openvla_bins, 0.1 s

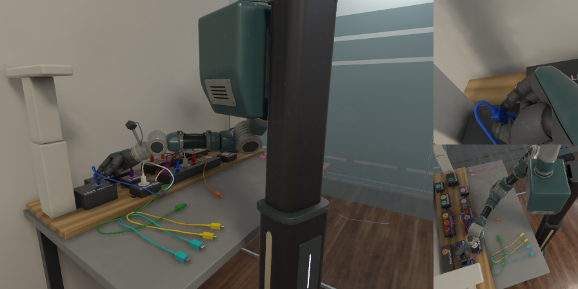R -393 107 881, -56 68 -46, -70 -9 71, 4, tips 16 34 124, 16 61 126, 6 45 64, -10 42 57, -22 41 52. Base. Camera 402, -1 -97 -23

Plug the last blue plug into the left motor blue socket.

128 128 128 128 128 128 0 128 128 128 128 127 128 128 128 128 128 128 128 128 128 128 128 128 128
